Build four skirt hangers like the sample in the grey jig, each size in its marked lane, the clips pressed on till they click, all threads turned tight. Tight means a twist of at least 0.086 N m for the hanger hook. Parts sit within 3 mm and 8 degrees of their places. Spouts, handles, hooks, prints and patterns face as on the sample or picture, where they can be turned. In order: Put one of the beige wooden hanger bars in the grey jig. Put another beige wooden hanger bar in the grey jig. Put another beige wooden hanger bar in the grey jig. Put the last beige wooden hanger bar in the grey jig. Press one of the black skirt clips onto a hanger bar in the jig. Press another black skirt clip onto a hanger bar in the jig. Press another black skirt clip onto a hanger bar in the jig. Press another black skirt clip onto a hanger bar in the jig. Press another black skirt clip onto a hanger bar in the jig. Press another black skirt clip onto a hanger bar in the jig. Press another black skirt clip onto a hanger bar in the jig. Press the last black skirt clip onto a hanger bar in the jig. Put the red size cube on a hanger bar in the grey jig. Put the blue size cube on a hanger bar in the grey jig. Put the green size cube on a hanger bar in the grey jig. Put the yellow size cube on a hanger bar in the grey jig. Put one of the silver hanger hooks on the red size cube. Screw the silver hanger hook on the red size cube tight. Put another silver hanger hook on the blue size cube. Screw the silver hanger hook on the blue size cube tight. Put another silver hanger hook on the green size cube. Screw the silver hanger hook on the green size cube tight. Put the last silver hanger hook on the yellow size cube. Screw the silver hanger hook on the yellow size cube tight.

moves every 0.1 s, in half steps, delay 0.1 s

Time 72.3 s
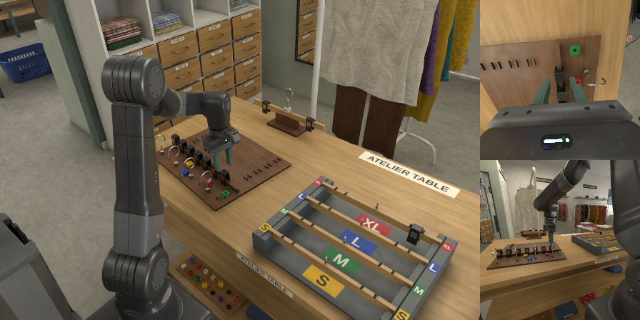C537 R476689495501600500424501435038e441579426

hold
hold
hold
R502498496
hold
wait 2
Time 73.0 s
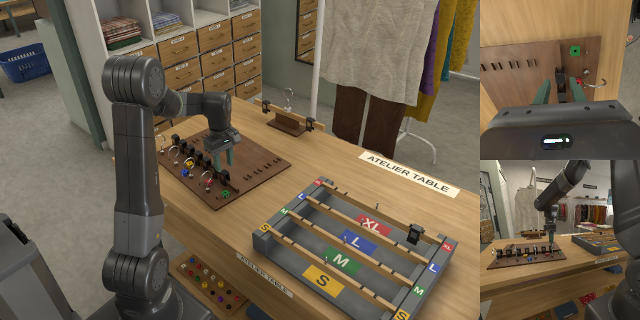C537 R476689494501600500424500435038e441578426

R500514498
R498528498
R498532500500500502500
R500528500
R500526498
